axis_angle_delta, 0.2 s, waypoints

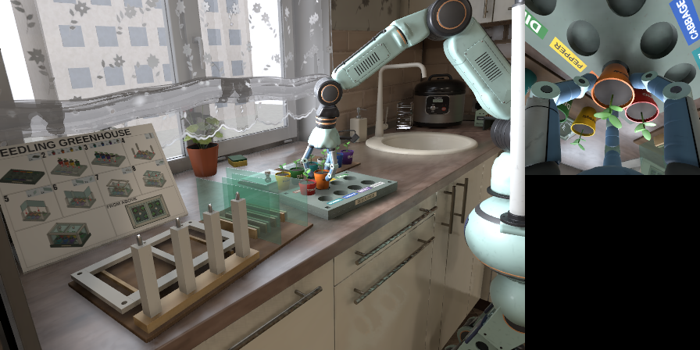R 421 320 76, 12 -2 -99, -23 97 -4, 45, tips 0 -30 146, 26 16 146, -27 15 146. Base. Camera -251 1159 397, 72 -63 -28, -67 -74 -7

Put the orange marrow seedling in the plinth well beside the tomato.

position: 0.0 0.0 -1.2; rotation: -0.54 0.41 0.73 0.1; gripper: 3.0; thumb: 0.0 0.8 -0.3; index: -1.1 -0.6 -0.4; middle: 1.1 -0.7 -0.4
base: 0.0 0.0 0.0
